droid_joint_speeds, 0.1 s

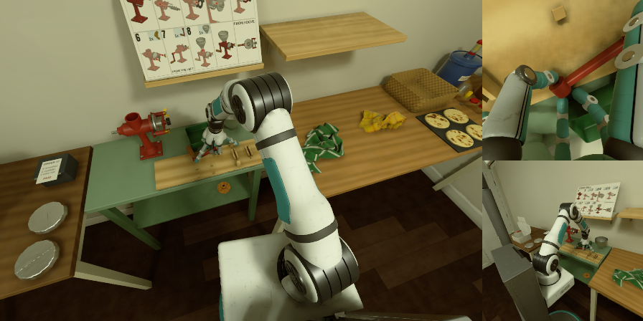R joints -17 47 89 10 36 -14, 659 207 22, 11 14 -98, 91 38 16, 31, tips 0 -24 147, 109 -35 133, 13 19 147, -14 19 147, -114 -37 129. Torso joints 712. Base. Head -9 54. Camera 15 176 789, 58 -10 -81, -16 -99 0

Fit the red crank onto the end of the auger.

[0.00, 0.02, -0.01, 0.00, -0.01, 0.00, 0.80, 0.000, 0.000, 0.000, 0.000, 0.000, 0.000, 0.000, 0.000, 0.000, 0.000, 0.000, 0.000, -0.017, -0.003, -0.018, -0.001, 0.000, 0.000, 0.00, 0.00, 0.00]
